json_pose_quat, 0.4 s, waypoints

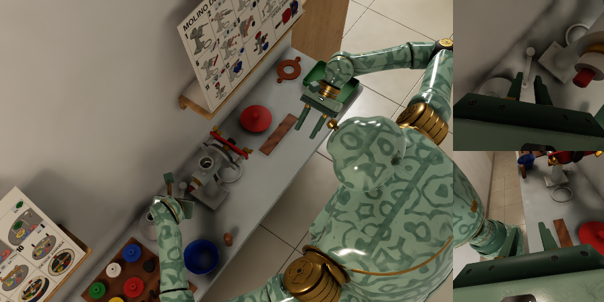R 369 -185 934, 0 79 -61, 100 0 0, 41. L 552 200 873, 32 -40 -86, -87 -49 -10, 24. Base. Camera -8 537 2315, 33 -34 -88, -79 -61 -7
{"right": {"position": [0.369, -0.185, 0.934], "rotation": [0.311, -0.636, -0.635, -0.310], "gripper": 0.041}, "left": {"position": [0.552, 0.200, 0.873], "rotation": [0.091, 0.825, -0.499, 0.249], "gripper": 0.024}, "base": [0.000, 0.000, 0.000]}

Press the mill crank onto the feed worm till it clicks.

{"left": {"position": [0.555, 0.197, 0.865], "rotation": [0.091, 0.824, -0.500, 0.249]}}
